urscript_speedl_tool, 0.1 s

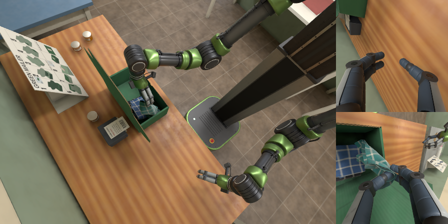R -10 705 286, 37 74 -55, 48 -67 -57, 0, tips 0 -6 147, 12 5 148, -12 6 148. L 269 802 -48, -63 74 21, 71 67 -23, 33, tips 0 25 145, 12 -25 147, -12 -25 147. Base. Camera 934, 11 94 32, 99 -12 0

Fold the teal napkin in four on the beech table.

speedl(in_tool([0.000, 0.011, 0.102, 0.17, 0.03, 0.07]), a=5) # right
rq_move(254) # right
set_thumb([0.000, 0.000, 0.000]) # right
set_index([0.000, 0.000, 0.000]) # right
set_middle([0.000, 0.000, 0.000]) # right
speedl(in_tool([-0.002, 0.002, -0.001, 0.00, 0.00, 0.00]), a=5) # left
rq_move(189) # left
set_thumb([0.000, 0.000, 0.000]) # left
set_index([0.000, 0.000, 0.000]) # left
set_middle([0.000, 0.000, 0.000]) # left
set_base([0.000, 0.000, 0.00])
